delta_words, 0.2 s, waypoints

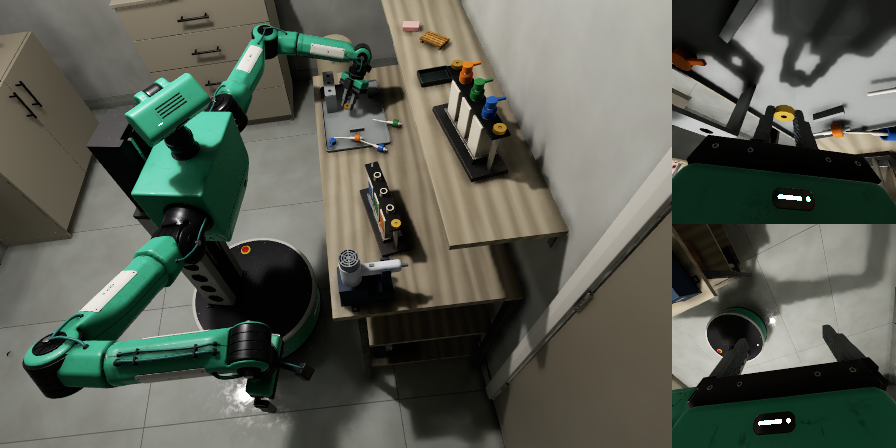R -221 918 236, 0 100 0, -11 0 -99, 110. L -73 1185 1397, -35 89 -30, 71 4 -71, 29. Base. Camera 1250, -8 82 56, 99 10 0

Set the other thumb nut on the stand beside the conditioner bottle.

R right 0 tipaway 0 L right 11 up 11 near 58 tipaway 2 ccw 13 tipright 2 close 10 B500500500
